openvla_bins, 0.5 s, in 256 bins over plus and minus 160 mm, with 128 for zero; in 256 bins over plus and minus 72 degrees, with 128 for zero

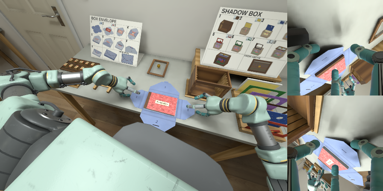R 287 56 628, -44 8 89, -37 89 -26, 73, tips 0 -44 146, 38 23 147, -39 22 147. L -65 -32 693, 59 25 77, 1 -95 31, 73, tips 0 45 147, 39 -22 147, -39 -22 146. Base. Head 29 53. Camera 582, 0 -59 -80

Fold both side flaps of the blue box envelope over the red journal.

123 128 133 121 133 124 132 128 128 128 128 128 128 128 128 128 132 129 127 128 128 128 132 128 128 128 128 128 128 128 128 128 128 128 128 128 128
